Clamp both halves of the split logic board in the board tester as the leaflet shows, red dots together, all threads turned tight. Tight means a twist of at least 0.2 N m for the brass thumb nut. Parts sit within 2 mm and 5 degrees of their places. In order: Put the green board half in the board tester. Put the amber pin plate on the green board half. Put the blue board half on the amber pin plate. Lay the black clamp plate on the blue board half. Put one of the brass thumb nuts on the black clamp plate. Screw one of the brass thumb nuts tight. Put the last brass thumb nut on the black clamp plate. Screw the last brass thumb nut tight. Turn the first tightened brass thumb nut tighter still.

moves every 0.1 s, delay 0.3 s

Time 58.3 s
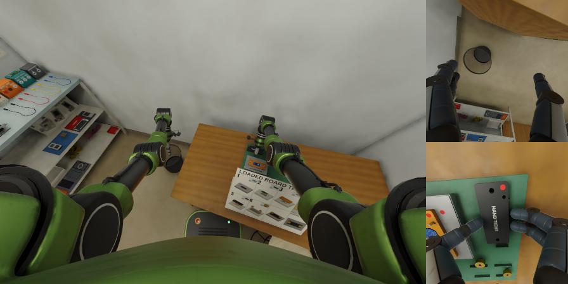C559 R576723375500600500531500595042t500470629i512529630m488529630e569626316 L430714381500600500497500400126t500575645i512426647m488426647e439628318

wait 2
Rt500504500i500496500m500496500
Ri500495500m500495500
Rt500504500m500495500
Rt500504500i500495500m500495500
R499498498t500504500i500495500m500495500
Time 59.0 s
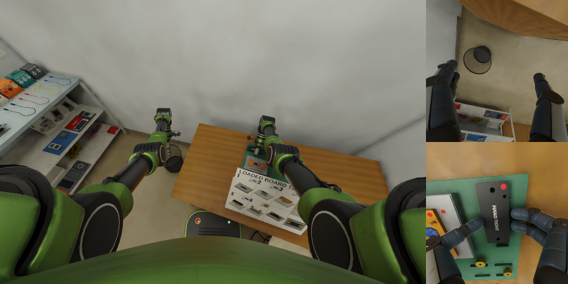C559 R576722375500600500531500595039t500471629i512528630m488528630e569626315 L430714381500600500497500400126t500575645i512426647m488426647e439628318

Rt500504500i500500501m500501500
Rt500502499i500499499m500499499
Rt500506497i500496498m500495498
Rt500509496i500492497m500492497
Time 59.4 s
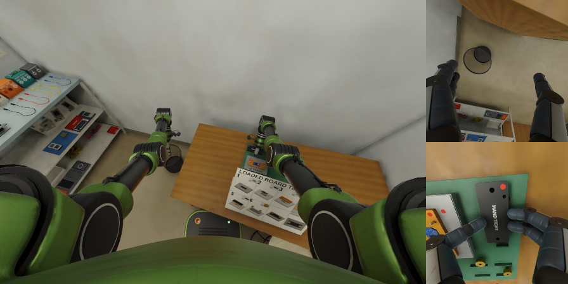C559 R576722375500600500531500595032t500474630i512524631m488524631e569627315 L430714381500600500497500400126t500575645i512426647m488426647e439628318

Rt500510495i500492497
Ri500491497m500491497
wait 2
R500498498
R500497498
hold
R500496498
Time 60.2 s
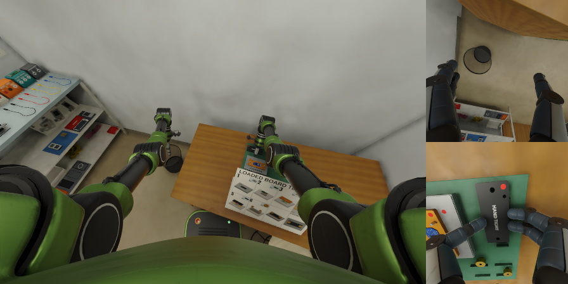C559 R576722375500600500531500595032t500475629i512524631m488524631e568627315 L430714381500600500497500400126t500575645i512426647m488426647e439628318

R500495497
R500494497
hold
hold
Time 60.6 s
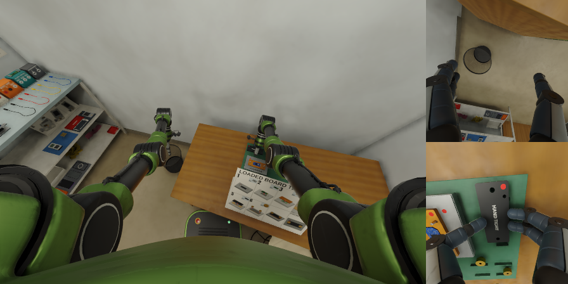C559 R576722375500600500531500595032t500475629i512524631m488524631e568628314 L430714381500600500497500400126t500575645i512426647m488426647e439628318

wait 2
R500497499 L501497499
R500492499e500490504 L501492499e500489504
R500484498e500482504 L500485498e500481504
R500475498e500475502 L500476498e500474503
